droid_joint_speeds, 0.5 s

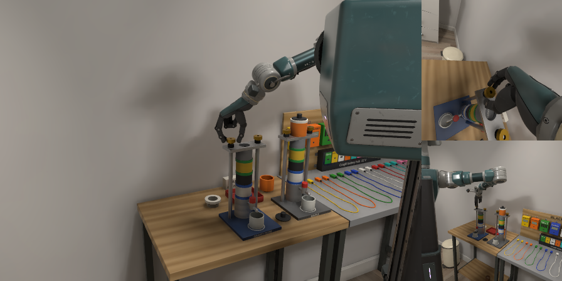R joints 67 114 -91 132 -124 37 -139, 335 -404 302, -2 -1 -100, 100 -9 -1, 33, tips 15 23 124, 23 71 126, 6 71 125, -10 40 66, -22 40 59. Torso joints 858. Base. Camera 169 578 595, 22 -93 -29, -97 -23 -1

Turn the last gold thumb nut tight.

[-0.02, 0.01, 0.01, -0.02, 0.06, -0.04, -0.09, 0.68, 0.000, 0.004, 0.000, 0.000, -0.006, -0.001, 0.000, -0.004, 0.000, 0.000, 0.000, 0.000, 0.000, 0.000, 0.000, 0.000, 0.000, 0.000, 0.000]
